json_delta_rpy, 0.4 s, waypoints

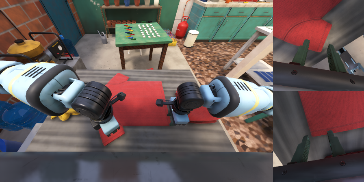R 369 -176 46, -1 0 -100, 100 1 -1, 40. L 318 107 104, 1 1 -100, -79 -61 -1, 40. Base. Head 0 52. Camera 196 0 504, 61 0 -79, 0 -100 0

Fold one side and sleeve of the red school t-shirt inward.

{"right": {"position": {"x": 0.0, "y": 0.0, "z": -15.7}, "rotation": {"roll": -0.1, "pitch": 0.1, "yaw": 0.0}, "grip": 0.33}, "left": {"position": {"x": -9.3, "y": 11.1, "z": -71.4}, "rotation": {"roll": 0.0, "pitch": 0.1, "yaw": -4.8}, "grip": 0.33}, "base": {"forward": 0.0, "left": 0.1, "turn_left": 0.0}}
